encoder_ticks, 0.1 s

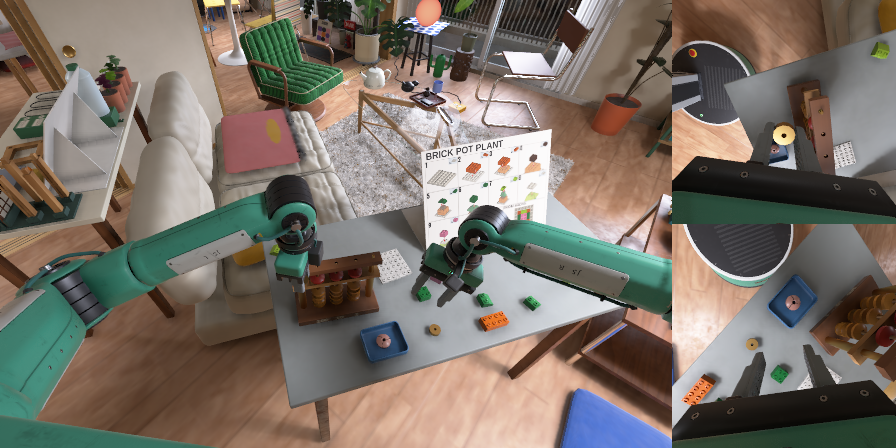R joints 64 43 -86 102 -98 70 -110, 530 -146 917, -9 27 -96, 24 94 24, 50. L joints 49 32 -60 114 -120 107 154, 490 123 988, 0 0 -100, 100 -7 0, 26. Torso joints 759. Base. Head 7 47. Camera 134 9 1549, 67 8 -73, 12 -99 0
2781,2536,1065,3205,930,2841,795,50,2609,2416,1360,3351,686,3262,3805,26,759,0,0,2048,2127,2584

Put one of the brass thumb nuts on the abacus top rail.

2780,2529,995,3195,822,2847,678,50,2675,2433,1338,3295,734,3235,3792,0,758,0,0,2048,2126,2584
